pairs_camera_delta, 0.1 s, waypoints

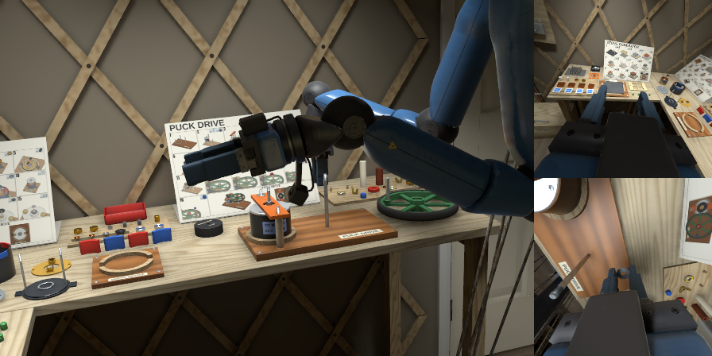R 142 4 1527, 7 96 26, -22 -24 95, 23. L -101 -14 795, -96 28 -2, -10 -25 96, 56. Base. Camera 531, -7 -96 -26

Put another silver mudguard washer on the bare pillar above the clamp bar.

R: position x=-43 y=+10 z=-63 rotation rx=-0.1 ry=+0.8 rz=+0.0 grip=-22 | L: position x=+0 y=+0 z=+0 rotation rx=-0.2 ry=+0.3 rz=-0.3 | base forward=+0 left=+0 turn_left=+0.0
